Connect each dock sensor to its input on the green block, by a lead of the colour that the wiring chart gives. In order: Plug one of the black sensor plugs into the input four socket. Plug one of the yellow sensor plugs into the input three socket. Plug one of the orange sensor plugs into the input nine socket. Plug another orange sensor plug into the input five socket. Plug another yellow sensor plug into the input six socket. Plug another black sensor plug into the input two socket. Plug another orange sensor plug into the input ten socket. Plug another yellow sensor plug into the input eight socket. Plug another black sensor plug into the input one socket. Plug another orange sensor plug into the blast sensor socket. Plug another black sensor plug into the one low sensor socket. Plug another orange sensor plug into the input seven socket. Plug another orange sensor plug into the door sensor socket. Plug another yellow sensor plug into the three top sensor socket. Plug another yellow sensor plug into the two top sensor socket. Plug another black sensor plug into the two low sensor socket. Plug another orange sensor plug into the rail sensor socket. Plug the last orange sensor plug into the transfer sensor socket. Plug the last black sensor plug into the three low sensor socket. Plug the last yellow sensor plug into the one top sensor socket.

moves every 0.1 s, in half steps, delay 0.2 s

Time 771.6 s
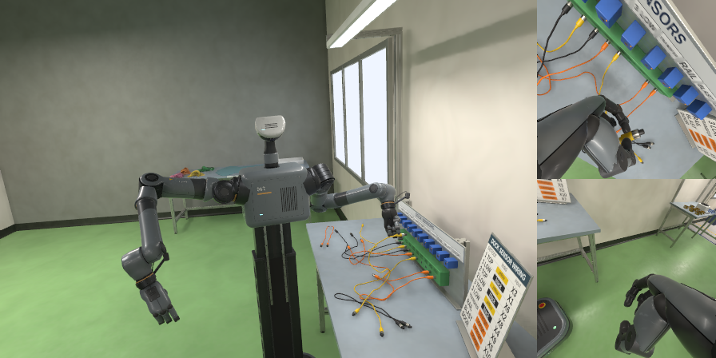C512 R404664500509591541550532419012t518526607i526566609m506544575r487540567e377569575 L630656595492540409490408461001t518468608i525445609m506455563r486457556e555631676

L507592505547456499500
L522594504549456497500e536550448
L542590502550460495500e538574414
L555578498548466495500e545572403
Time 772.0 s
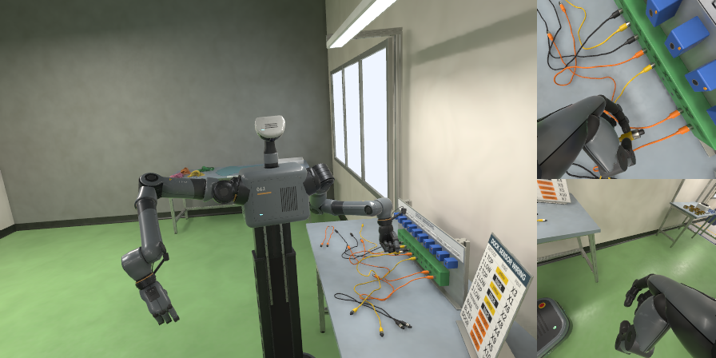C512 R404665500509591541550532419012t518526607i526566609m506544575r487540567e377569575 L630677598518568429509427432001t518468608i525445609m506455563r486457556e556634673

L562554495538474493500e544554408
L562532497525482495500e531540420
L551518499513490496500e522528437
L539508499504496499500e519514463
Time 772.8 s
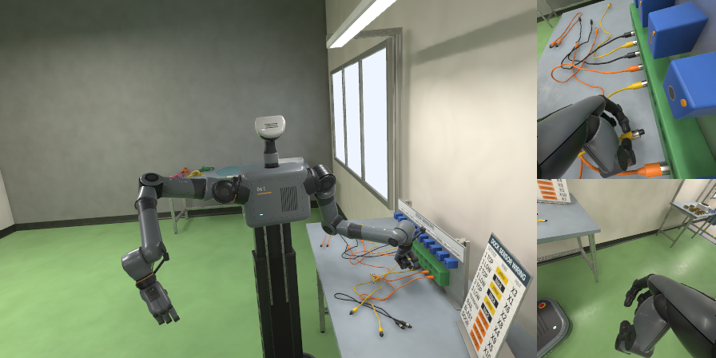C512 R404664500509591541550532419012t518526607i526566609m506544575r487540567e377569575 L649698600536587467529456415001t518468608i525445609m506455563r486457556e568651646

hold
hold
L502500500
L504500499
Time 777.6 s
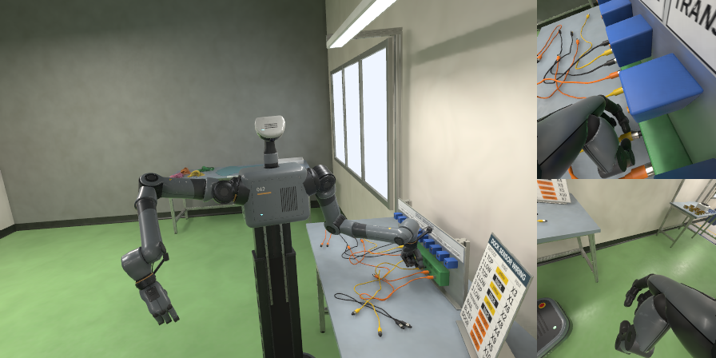C512 R404665500509591541550532419012t518526607i526566609m506544575r487540567e377569575 L655697601530588463515457411001t516468608i525445609m506455563r486457556e571651645

L507488493501500486500t505479488i498520484
L512490490499500486500t505477488i498522483
L516492489499500484500
L521492488499500482500i498523482m500500499r500500499e489504494
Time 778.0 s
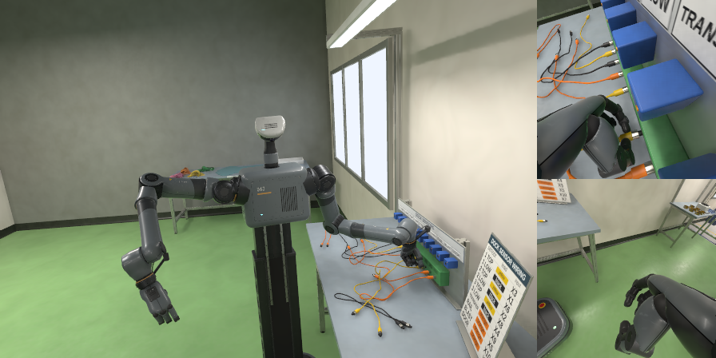C512 R404664500509591541550532419012t518526607i526566609m506544575r487540567e377569575 L656696601535586463512457411001t516467608i525444610m506455564r486457557e570651646

L521490488499502486500e490506486
R502500498 L519492487e497508483
hold
hold
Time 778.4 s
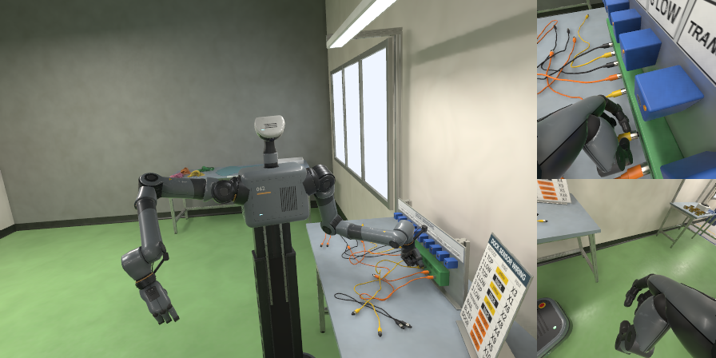C512 R404664500509591541550532419012t518526607i526566609m506544575r487540567e377569575 L657695601543583464509456411000t514465608i525443611m506455563r486457556e567652646

hold
R500502498
hold
hold
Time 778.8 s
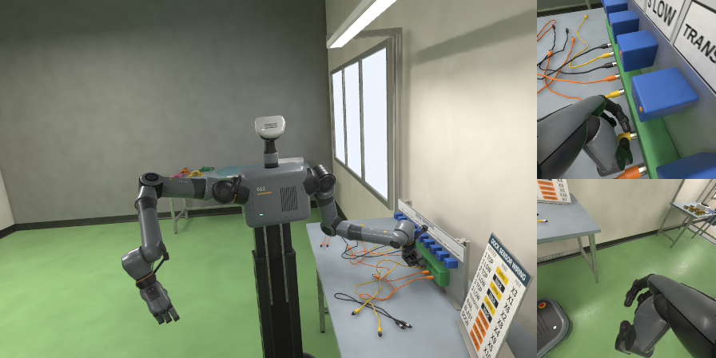C512 R404664500509591541550532419012t518526607i526566609m506544575r487540567e377569575 L658695601544582464509456411000t514465608i525442611m506455563r486457556e566652645

R503500496 L510494488
hold
hold
hold
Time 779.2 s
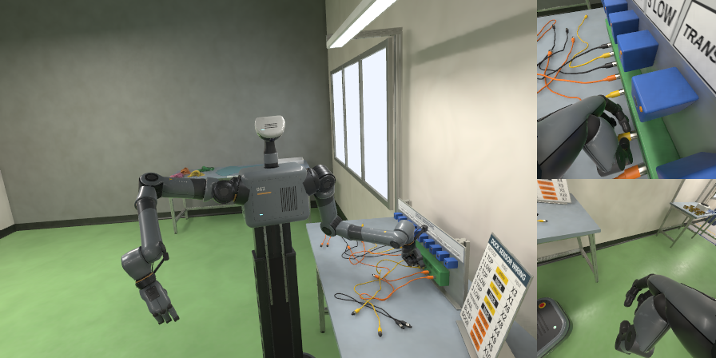C512 R404664500509591541550532419012t518526607i526566609m506544575r487540567e377569575 L658695601544582464509456411000t514465608i525442611m506455563r486457556e566652645

hold
hold
R503502496
hold
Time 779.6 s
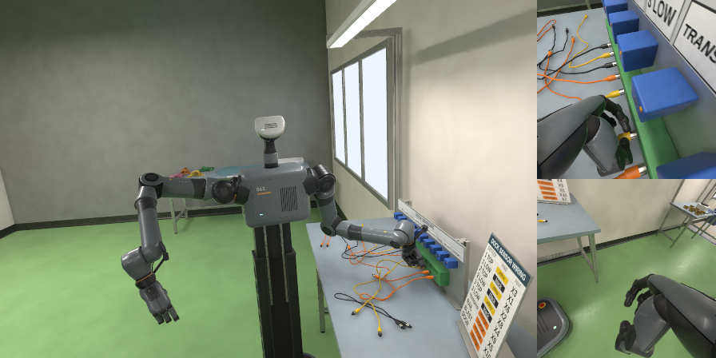C512 R404664500509591541550532419012t518526607i526566609m506544575r487540567e377569575 L658695601544582464509456411000t514465608i525442611m506455563r486457556e566652645

hold
hold
hold
hold
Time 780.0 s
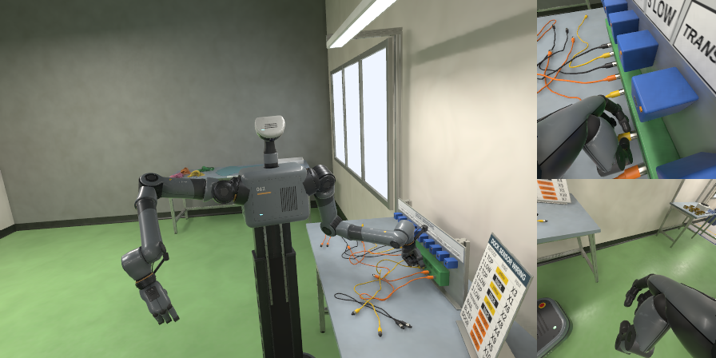C512 R404665500509591541550532419012t518526607i526566609m506544575r487540567e377569575 L658695601544582464509456411000t514465608i525442611m506455563r486457556e566652645

hold
hold
hold
hold
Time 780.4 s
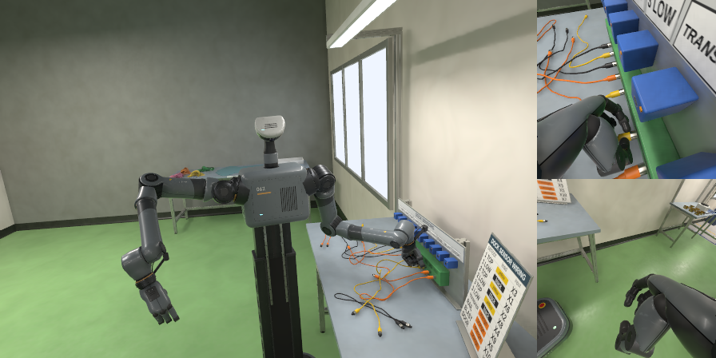C512 R404664500509591541550532419012t518526607i526566609m506544575r487540567e377569575 L658695601544582464509456411000t514465608i525442611m506455563r486457556e566652645

hold
hold
hold
hold
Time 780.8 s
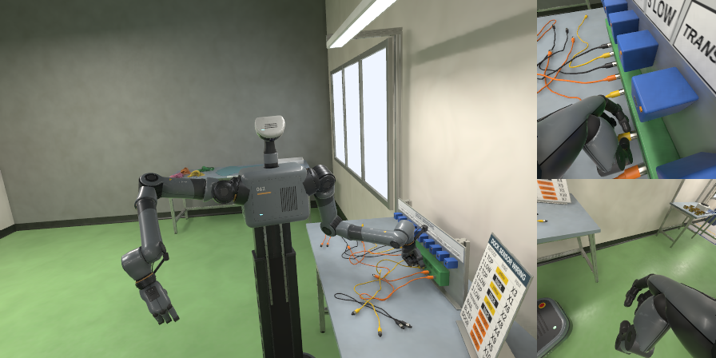C512 R404664500509591541550532419012t518526607i526566609m506544575r487540567e377569575 L658695601544582464509456411000t514465608i525442611m506455563r486457556e566652645

hold
hold
hold
hold
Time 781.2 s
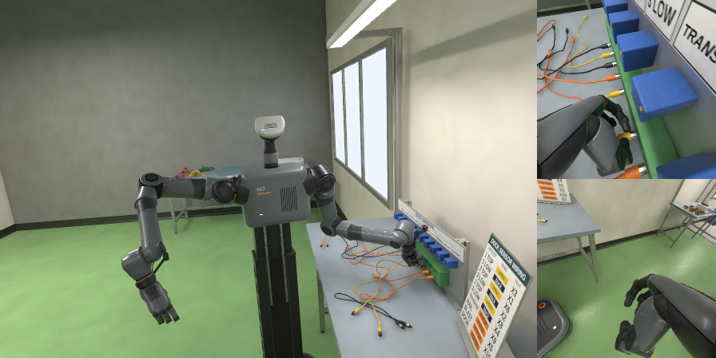C512 R404664500509591541550532419012t518526607i526566609m506544575r487540567e377569575 L658695601544582464509456411000t514465608i525442611m506455563r486457556e566652645

hold
hold
hold
hold
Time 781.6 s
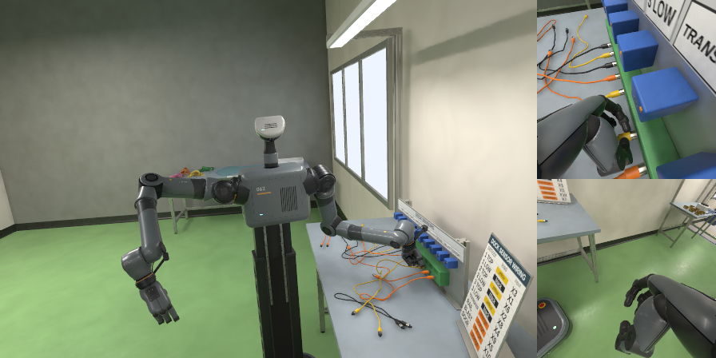C512 R404664500509591541550532419012t518526607i526566609m506544575r487540567e377569575 L658695601544582464509456411000t514465608i525442611m506455563r486457556e566652645

hold
hold
hold
hold
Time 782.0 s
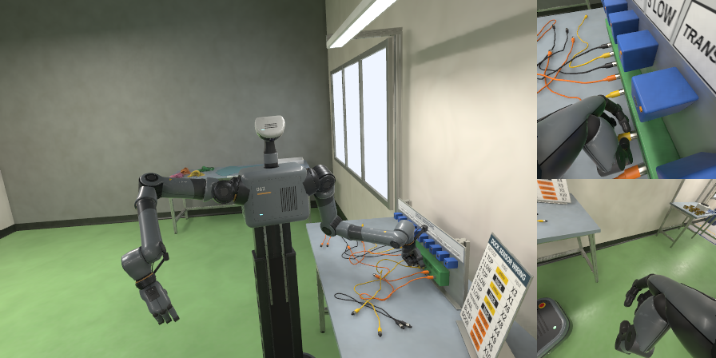C512 R404664500509591541550532419012t518526607i526566609m506544575r487540567e377569575 L658695601544582464509456411000t514465608i525442611m506455563r486457556e566652645

hold
hold
hold
hold
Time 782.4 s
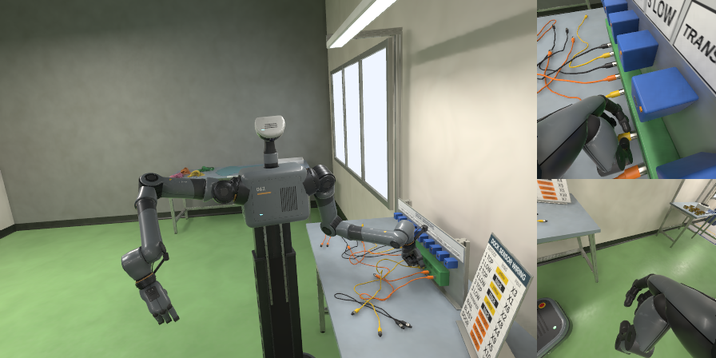C512 R404664500509591541550532419012t518526607i526566609m506544575r487540567e377569575 L658695601544582464509456411000t514465608i525442611m506455563r486457556e566652645

hold
hold
hold
hold
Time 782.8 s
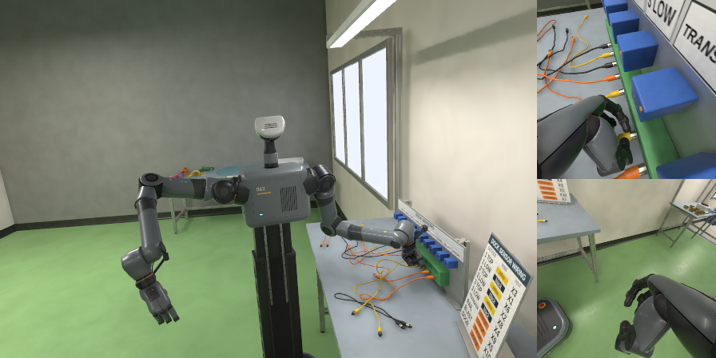C512 R404664500509591541550532419012t518526607i526566609m506544575r487540567e377569575 L658695601544582464509456411000t514465608i525442611m506455563r486457556e566652645

hold
hold
hold
hold
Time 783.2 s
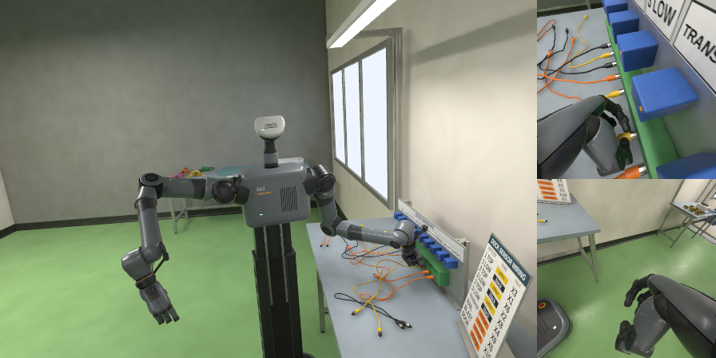C512 R404664500509591541550532419012t518526607i526566609m506544575r487540567e377569575 L658695601544582464509456411000t514465608i525442611m506455563r486457556e566652645

hold
hold
hold
hold
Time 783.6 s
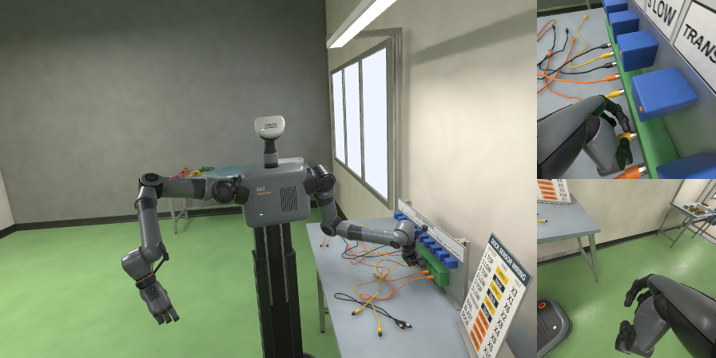C512 R404664500509591541550532419012t518526607i526566609m506544575r487540567e377569575 L658695601544582464509456411000t514465608i525442611m506455563r486457556e566652645

hold
hold
hold
hold
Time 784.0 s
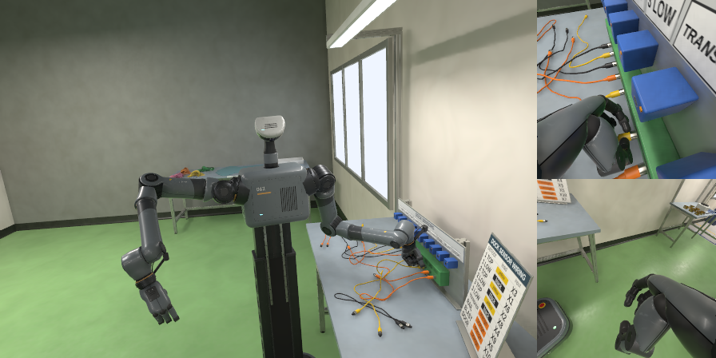C512 R404664500509591541550532419012t518526607i526566609m506544575r487540567e377569575 L658695601544582464509456411000t514465608i525442611m506455563r486457556e566652645

hold
hold
hold
hold
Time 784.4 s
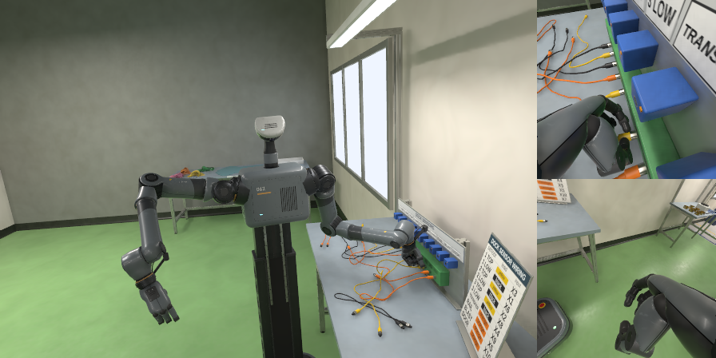C512 R404664500509591541550532419012t518526607i526566609m506544575r487540567e377569575 L658695601544582464509456411000t514465608i525442611m506455563r486457556e566652645

L505496495t504488494i499515491
L502498500t500499499i500502499
L500498500t500501500i500499500
L498498500t500502500i500498500
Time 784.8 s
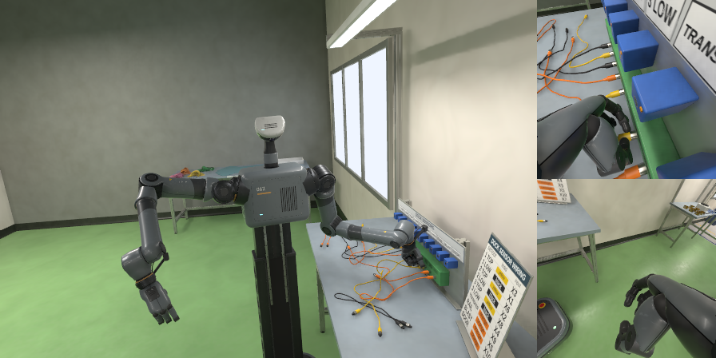C512 R404664500509591541550532419012t518526607i526566609m506544575r487540567e377569575 L658695601544582463508456411000t514465608i525443611m506455563r486457556e566652645

L487492504t500503500i500498500
R502498500 L476484508500500500500t500503500i500497500
L464470510t501507500i501492499m500501504r500501503
L451462503502504500500t502507501i501493498m500500506r500502506
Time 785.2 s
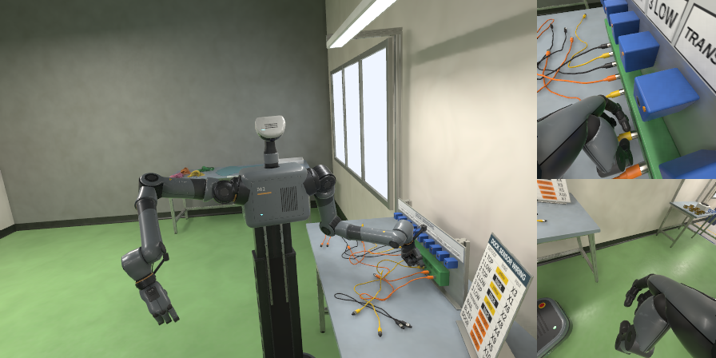C512 R404665500509591541550532419012t518526607i526566609m506544575r487540567e377569575 L657695601544582462507455411003t514467608i525440612m506455563r486457556e564652646

L431470499504512501500t502504500i500496498m500500506r500503507e456488530
L416482491506520499500t502501500m500500506r500501506e448482537
L416490468508524499500m500500505r500500504e459488523
R498500502 L428496440508524499500m500501504r500500503e481498503
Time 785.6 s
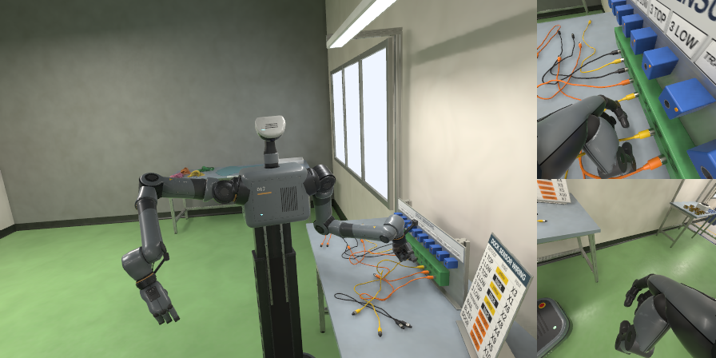C512 R404664500509591541550532419012t518526607i526566609m506544575r487540567e377569575 L646688602542582462503457410013t516474608i526433610m506455569r487460562e557651650

L442502420508524499500i500501500e503508486
L451502412508524499500r500500501e515514474
L456504408508524499500m500500501e522516468
L460502409506524499500e527516462
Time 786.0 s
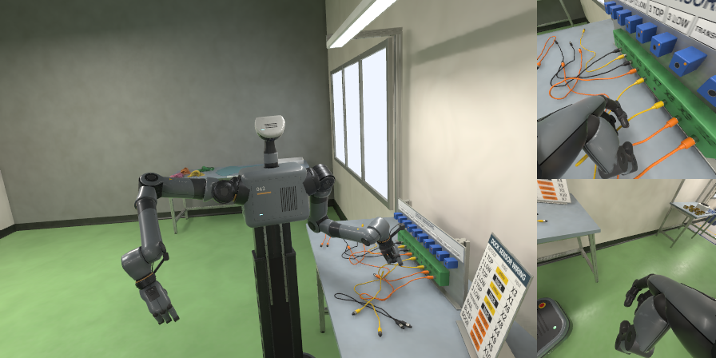C512 R404664500509591541550532419012t518526607i526566609m506544575r487540567e377569575 L630687591537584460487462408012t517474608i526433609m506456574r487460566e552650652

L462502409506526499500e528518456
L464502408507526497500e530518451
L465504406507524497500e529516444
L465508406507524497500e525514442
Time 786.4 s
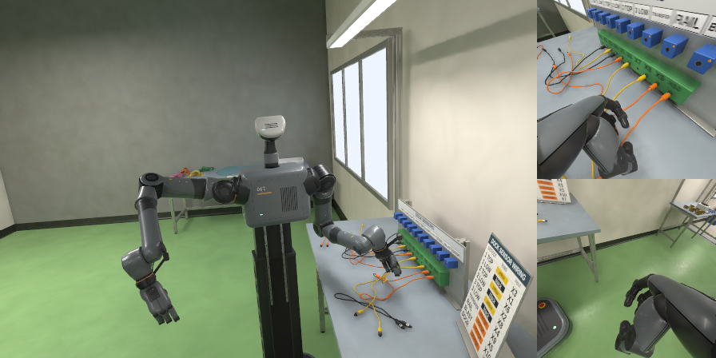C512 R404664500509591541550532419012t518526607i526566609m506544575r487540567e377569575 L620687571530586459469468410012t517474608i526434609m506456575r487460567e557654644

L467510406507524495500e524510439
L466516408507524495500e521508441
L467526413505524495500e517506444
L470540421505524497500e513504454
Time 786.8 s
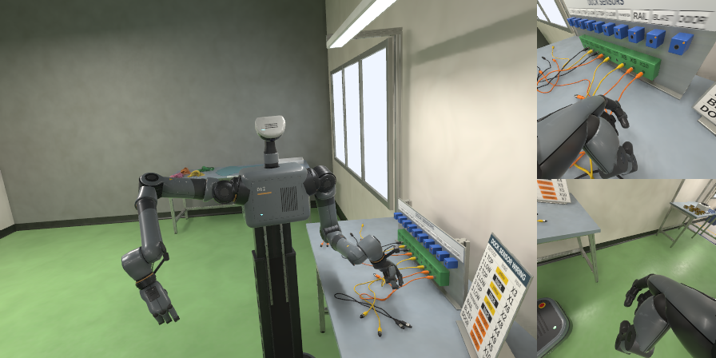C512 R404664500509591541550532419012t518526607i526566609m506544575r487540567e377569575 L613689550525588459453474416012t517474608i526434609m506456575r487460567e563657631

R500500500 L478552445505520497500e508502469
L486554467502514498500e505500485
L494536487
L498512498
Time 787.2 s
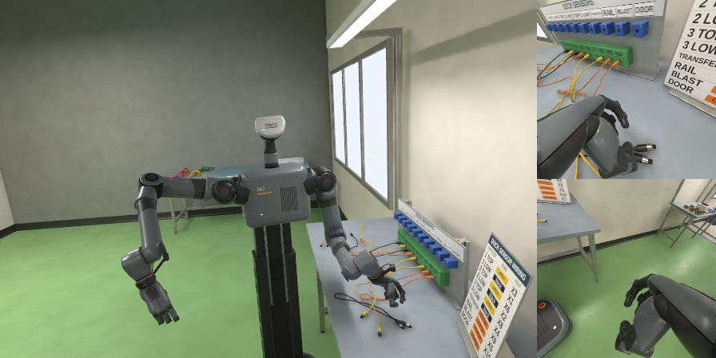C512 R404665500509591541550532419012t518526607i526566609m506544575r487540567e377569575 L606698534521589460438480424012t517474608i526434609m506456575r487460567e566658620

hold
hold
L509516494500508500500
L516532489500516500500
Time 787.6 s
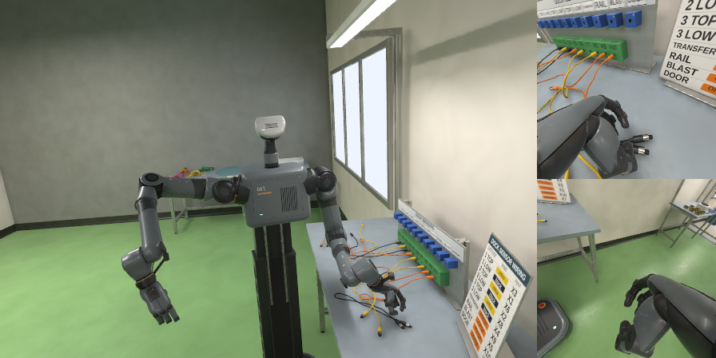C512 R404664500509591541550532419012t518526607i526566609m506544575r487540567e377569575 L605702532520589459436480426012t517474608i526434609m506456575r487460567e566658619

L518538489500514500500
L514538492498510500500
L507534497498506500500
L500528500
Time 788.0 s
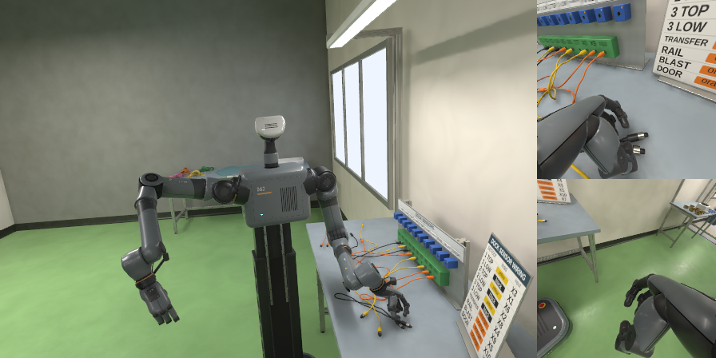C512 R404665500509591541550532419012t518526607i526566609m506544575r487540567e377569575 L608708530517589458430480431012t517474608i526434609m506456575r487460567e568657620

L498524502
hold
L502520502504500501500t496502503
Lt495503504
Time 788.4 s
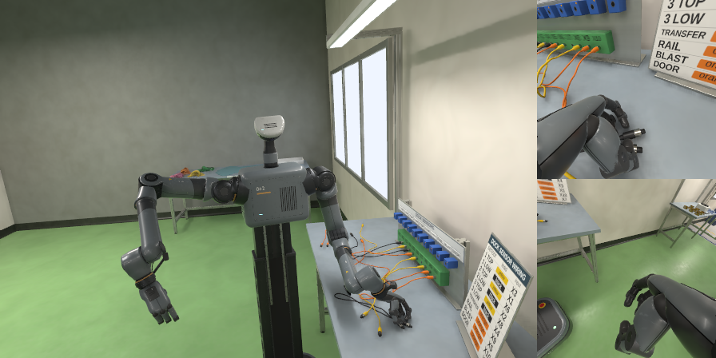C512 R403664500509591541550531419012t518526607i526566609m506544575r487540567e377569575 L609711529516588456428479433010t520472605i526434609m506456575r487460567e569657620

hold
Lt494504505
hold
Lt493504505
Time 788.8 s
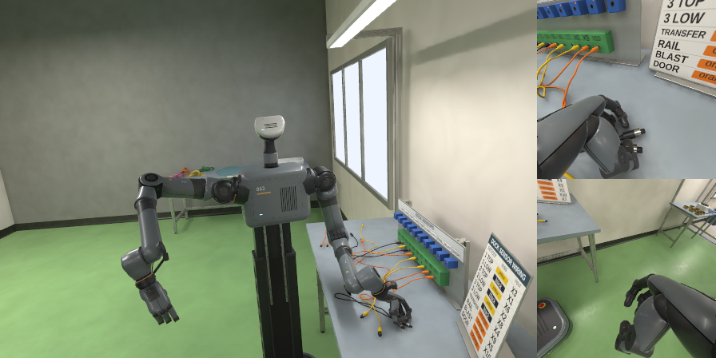C512 R404665500509591541550532419012t518526607i526566609m506544575r487540567e377569575 L609711529516588456428479433010t520472605i526434609m506456575r487460567e569657620

Lt493504505
Lt493505505
Lt493505505
Lt492505505
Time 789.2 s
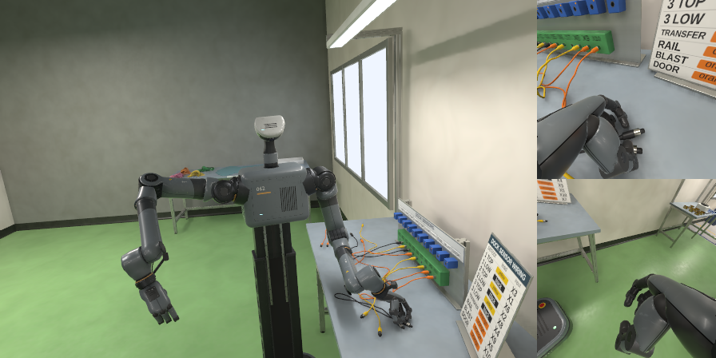C512 R404664500509591541550532419012t518526607i526566609m506544575r487540567e377569575 L609711529516588456428479433011t519472606i526434609m506456575r487460567e569657620

hold
L498524502t492505505
Lt492506505
L495518503504498501500
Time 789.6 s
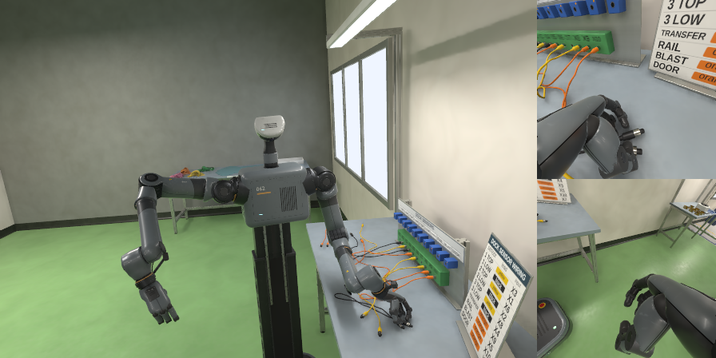C512 R404664500509591541550532419012t518526607i526566609m506544575r487540567e377569575 L609711529516588456428479433011t518473607i526434609m506456575r487460567e569657620

L491500506504492501500
L486478512504488499500e492502499
L484460511502486498500e492500499
L486454510500488498500t502498499
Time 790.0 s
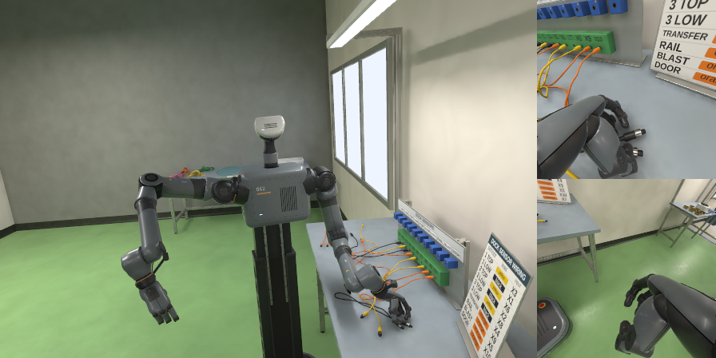C512 R404665500509591541550532419012t518526607i526566609m506544575r487540567e377569575 L608710530516589456430479431014t515476610i526434609m506456575r487460567e568657620

L491472506t506496497
Lt506496497
L502500500502498500500
Lt502499499
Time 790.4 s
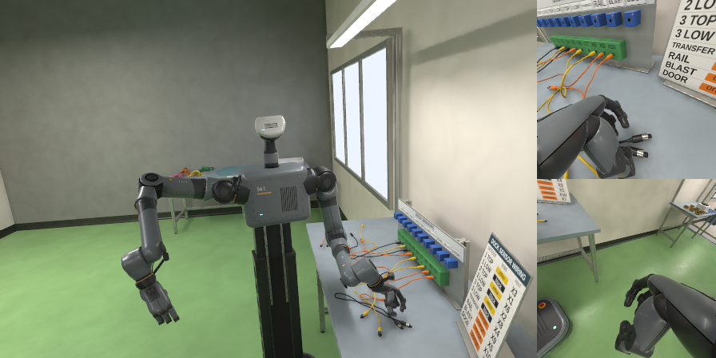C512 R404664500509591541550532419012t518526607i526566609m506544575r487540567e377569575 L605702532520589458435480426015t513476610i526434609m506456575r487460567e566658620

L500500500500500500500t501499499
hold
hold
L500500500
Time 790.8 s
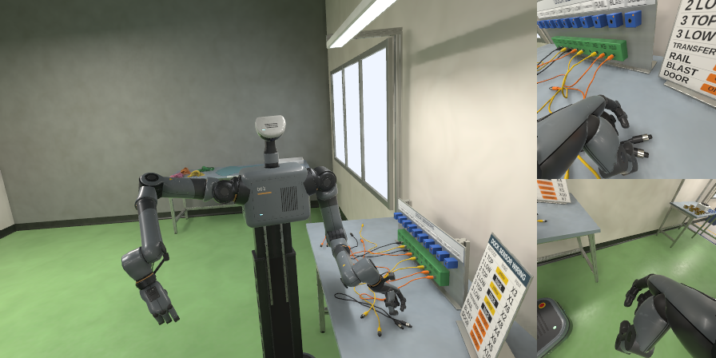C512 R404664499509591541550532419012t518526607i526566609m506544575r487540567e377569575 L606702532520589459436480426012t517474608i526434609m506456575r487460567e566658620

hold
hold
hold
hold
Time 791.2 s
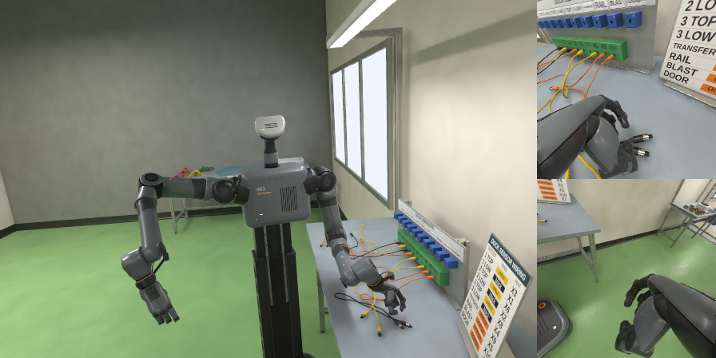C512 R404664500509591541550532419012t518526607i526566609m506544575r487540567e377569575 L605702532520589459436480426012t517473608i526434609m506456575r487460567e566658620

hold
hold
hold
hold
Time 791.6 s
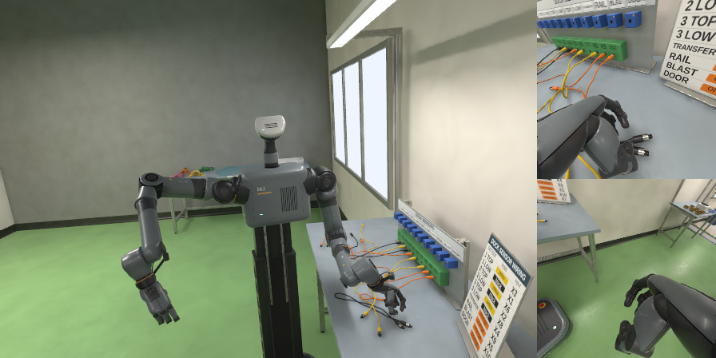C512 R404664500509591541550532419012t518526607i526566609m506544575r487540567e377569575 L605702532520589459436480426012t517473608i526434609m506456575r487460567e566658620

hold
hold
hold
hold
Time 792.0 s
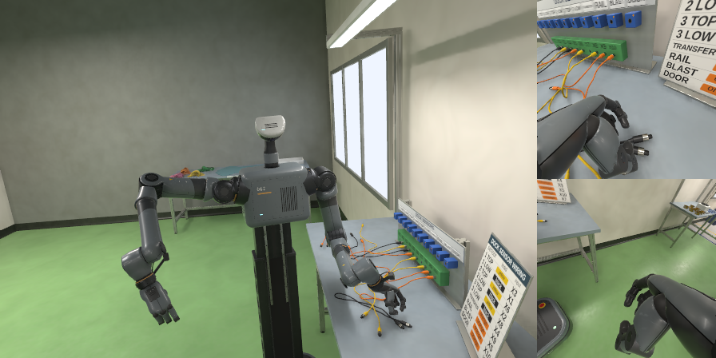C512 R404664500509591541550532419012t518526607i526566609m506544575r487540567e377569575 L606702532520589459436480426012t517473608i526434609m506456575r487460567e566658620

hold
hold
hold
hold
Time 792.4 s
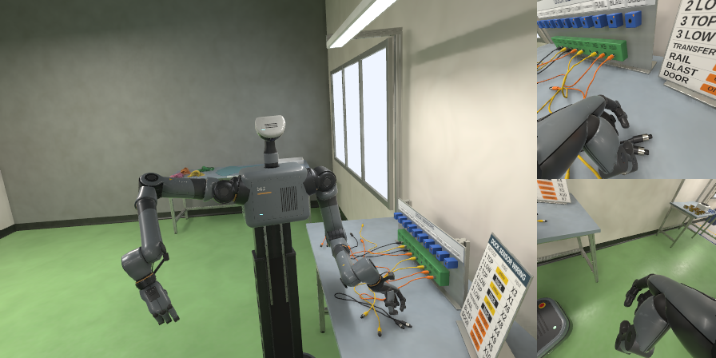C512 R404664500509591541550532419012t518526607i526566609m506544575r487540567e377569575 L605702532520589459436480426012t517473608i526434609m506456575r487460567e566658620

hold
hold
hold
hold
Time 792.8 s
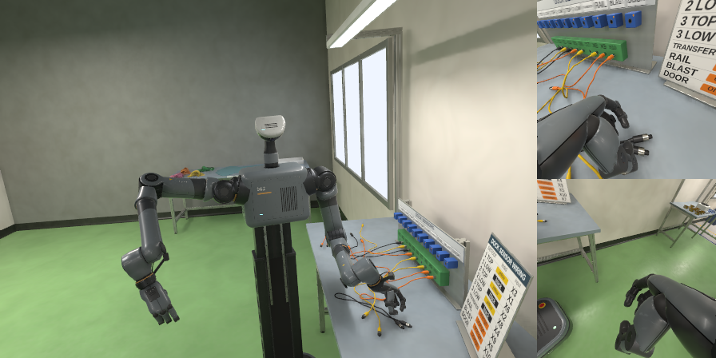C512 R404664500509591541550532419012t518526607i526566609m506544575r487540567e377569575 L605702532520589459436480426012t517473608i526434609m506456575r487460567e566658620

hold
hold
hold
hold
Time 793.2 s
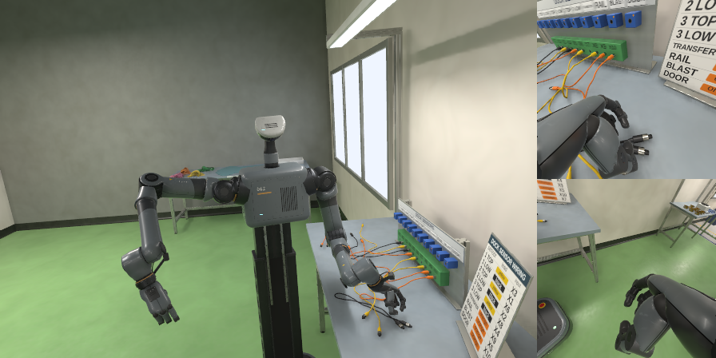C512 R404664500509591541550532419012t518526607i526566609m506544575r487540567e377569575 L605702532520589459436480426012t517473608i526434609m506456575r487460567e566658620

hold
hold
hold
hold
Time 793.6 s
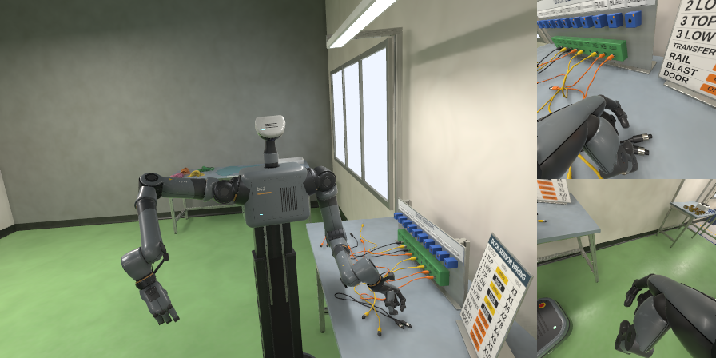C512 R404664500509591541550532419012t518526607i526566609m506544575r487540567e377569575 L605702532520589459436480426012t517473608i526434609m506456575r487460567e566658620

L500500502500514500500
L501500504500528500500
L503500507500532500500
L501500506500534500500
